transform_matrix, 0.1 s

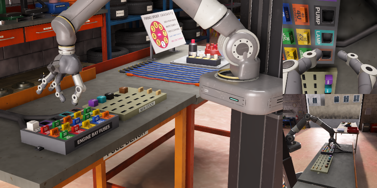R 475 -459 75, 2 -3 -100, 38 -93 4, 36, tips 0 -31 176, 30 124 157, 0 28 178, -30 121 161. Base. Camera 1146 989 563, -55 -79 -29, -82 58 -2
matrix: 0.926 0.378 0.017 0.475 0.378 -0.925 -0.033 -0.459 0.003 0.037 -0.999 0.075; gripper: 0.036; thumb: 0.000 -0.031 0.176; index: 0.030 0.124 0.157; middle: 0.000 0.028 0.178; ring: -0.030 0.121 0.161
base: 0.000 0.000 0.000

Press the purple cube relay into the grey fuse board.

matrix: 0.926 0.376 0.013 0.429 0.377 -0.926 -0.032 -0.480 0.000 0.034 -0.999 0.075; thumb: 0.000 -0.030 0.175; ring: -0.030 0.126 0.156
